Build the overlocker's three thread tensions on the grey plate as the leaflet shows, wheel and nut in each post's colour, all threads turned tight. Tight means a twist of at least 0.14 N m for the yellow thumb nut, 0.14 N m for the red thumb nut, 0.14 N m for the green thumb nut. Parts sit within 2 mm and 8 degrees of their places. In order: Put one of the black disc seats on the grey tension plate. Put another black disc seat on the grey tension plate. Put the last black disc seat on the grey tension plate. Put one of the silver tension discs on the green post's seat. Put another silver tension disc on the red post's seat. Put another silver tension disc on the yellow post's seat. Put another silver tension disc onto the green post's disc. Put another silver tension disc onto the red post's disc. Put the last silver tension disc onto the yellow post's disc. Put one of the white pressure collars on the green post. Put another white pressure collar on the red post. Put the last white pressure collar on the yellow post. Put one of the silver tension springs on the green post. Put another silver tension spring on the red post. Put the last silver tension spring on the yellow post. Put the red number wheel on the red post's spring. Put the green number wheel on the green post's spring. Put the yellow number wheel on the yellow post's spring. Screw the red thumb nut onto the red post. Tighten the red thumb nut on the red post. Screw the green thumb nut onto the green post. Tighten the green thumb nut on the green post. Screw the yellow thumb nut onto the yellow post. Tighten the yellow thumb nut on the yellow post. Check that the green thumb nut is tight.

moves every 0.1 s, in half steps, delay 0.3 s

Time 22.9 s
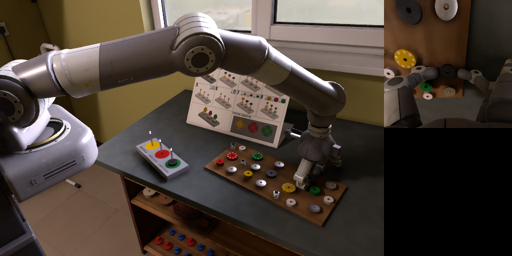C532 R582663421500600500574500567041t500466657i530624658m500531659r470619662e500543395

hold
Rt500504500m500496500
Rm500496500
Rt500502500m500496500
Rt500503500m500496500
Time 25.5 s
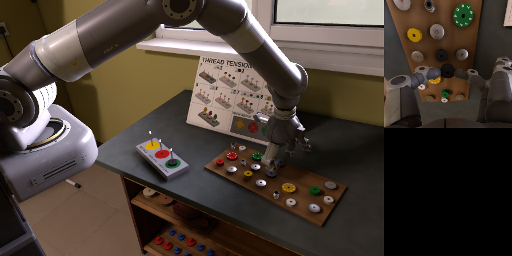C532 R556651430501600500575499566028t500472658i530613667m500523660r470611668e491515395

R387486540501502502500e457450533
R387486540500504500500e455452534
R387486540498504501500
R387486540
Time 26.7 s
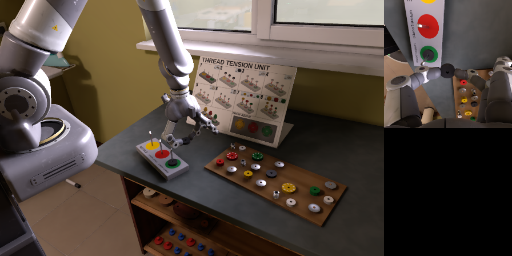C532 R481641457501600500578499562028t500472658i530613667m500523660r470611668e459484418

R468502511
R490502503
hold
hold
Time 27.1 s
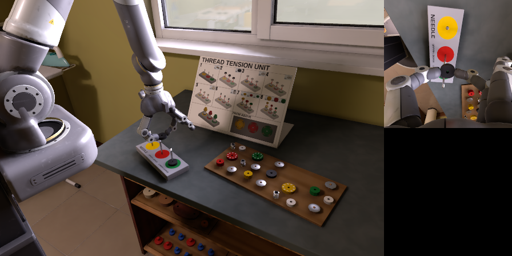C532 R462640464501600500579499561028t500472658i530613667m500523660r470611668e448480426

R499504498
R499508498
R499508498
R500508500
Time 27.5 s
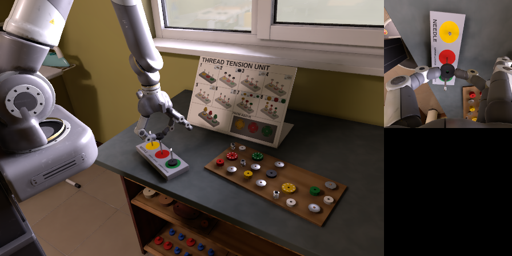C532 R461640465500600500580500561028t500472658i530613667m500523660r470611668e448480427

R500510500
R500514500
R500526500
R500538500
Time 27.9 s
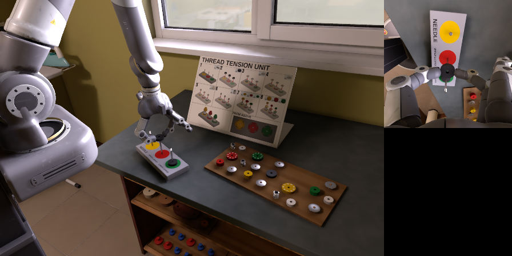C532 R460642464500600500580500560028t500472658i530613667m500523660r470611668e448481428

R500548500
R501552502
R501546502
R500534500i500503498m500498500
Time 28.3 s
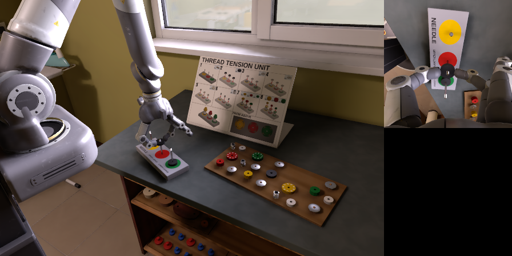C532 R460647464500600500580500561028t500472658i530613667m500523660r470611668e450485433

R499518498t500501500i500501499m500499500
R500506500t500499500i500501500m500501500
Rt500497500m500502500
Rt500496500m500504500
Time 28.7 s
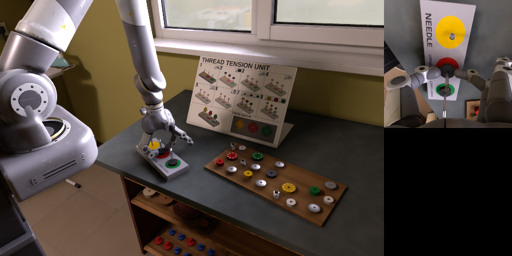C532 R461657465500600500580500561028t500472658i530613667m500523660r470611668e452492441

Rt500495500m500505500
Rt500497500i500506495m500505500r500507495
Rr500510492
Ri500510492r500511491
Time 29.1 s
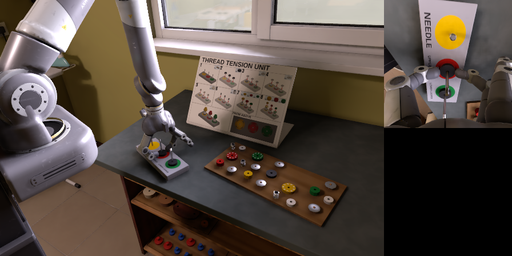C532 R461658465500600500580500560032t500470658i530613667m500526660r470611668e452493442

R500496500r500508493
R500490500i500509493
R499472498r500503498
R502450499t500503500i500503497m500498500
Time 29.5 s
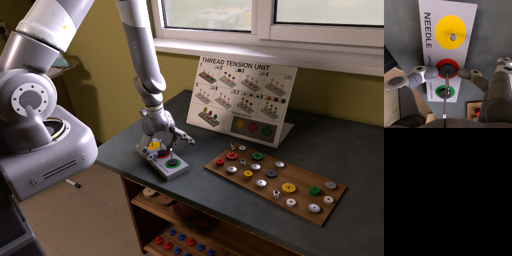C532 R461658465500600500580500561040t500467658i530615665m500530660r470619662e452493442

R518428491t500503499i500502498m500497499r500499501e503452425
R541416484498504501500t500502500i500502498m500498500r500499500
R572440473498508501500i500502498m500498499r500499500
R597476466500510500500i500503497m500500501r500502499
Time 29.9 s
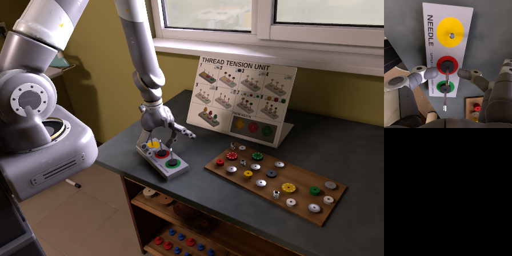C532 R461652465500600500580499561040t500468658i530622659m500530660r470625657e451488437

R611504461501512502500i500504496
R614514459500512503500
R611516458500512500500
R610516460499512498500
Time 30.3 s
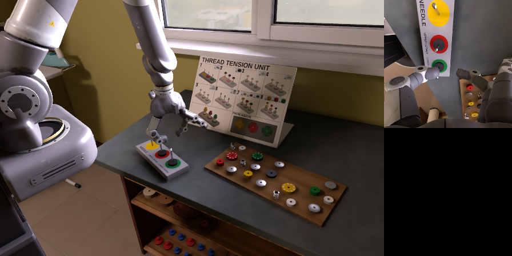C532 R475639459501600500582499557035t500469658i530621660m500528660r470624657e455482420

R611516461499512498500
R613516460502512499500
R611516458502512499500e549542463
R610516460499510498500e546544465
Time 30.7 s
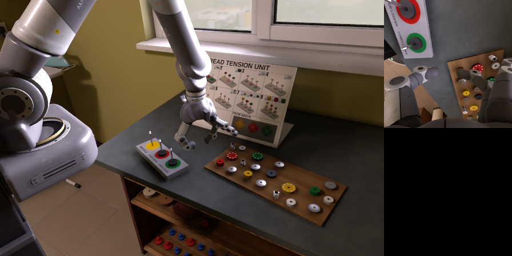C532 R499643450499600500587501549036t500469658i530621660m500528661r470625657e468488412

R610516460499510498500
R610516460500512497500
R608518461500512497500
R602524463500512497500
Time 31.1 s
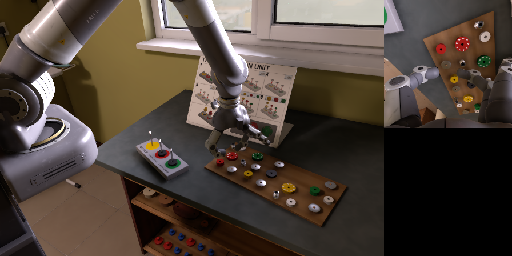C532 R524646441499600500591501541036t500469658i530621660m500528661r470625657e479498404

R574532475500510497500
R539538485499506498500
R515528496
R503512500
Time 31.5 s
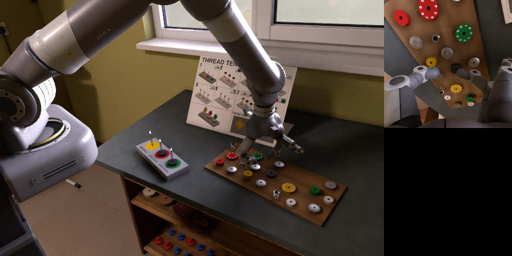C532 R547651432499600500594500533036t500469658i530621660m500528661r470625657e488510399

hold
R499500498502502499500
R500500500
R500500500500500500500
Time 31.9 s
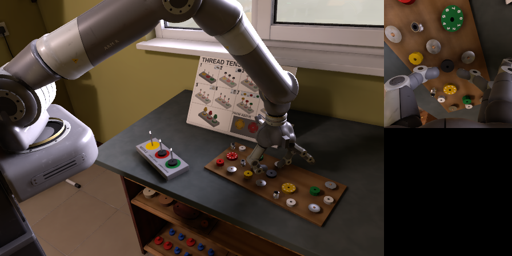C532 R553657430500600499595501530036t500469658i530621660m500528661r470625657e492517399

R500504503
R500512503
R500518500
R499520498
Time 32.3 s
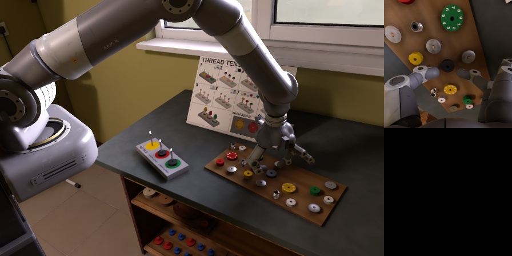C532 R553657430500600500595500530036t500469658i530621660m500528661r470625657e492516399

R500516500
R500510500
R500504500
hold
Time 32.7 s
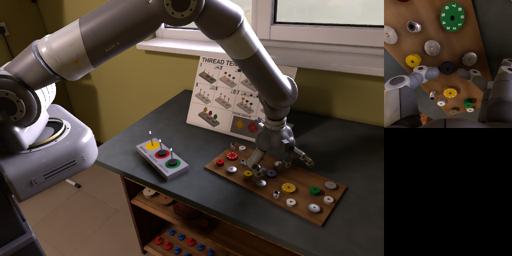C532 R553660430500600500595500530036t500469658i530621660m500528661r470625657e493519399

Rt500503500i500504497m500497500
Rt500505500m500494500
R500500500
Rt500504500m500494500
